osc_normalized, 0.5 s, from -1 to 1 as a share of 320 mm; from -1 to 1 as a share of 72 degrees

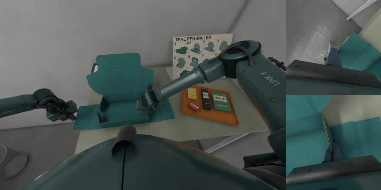R 457 -70 18, 43 0 -90, 1 -100 0, 3. L 432 335 20, 14 2 -99, 39 -92 3, 0. Base. Head -7 50. Camera 104 -9 550, 64 -8 -76, -12 -99 0

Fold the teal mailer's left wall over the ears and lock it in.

[0.000, 0.000, 0.000, 0.000, 0.000, 0.000, 0.94, 0.008, -0.108, 0.120, -0.330, -0.098, -0.067, 1.00, 0.000, 0.000, 0.000, 0.000, 0.000]
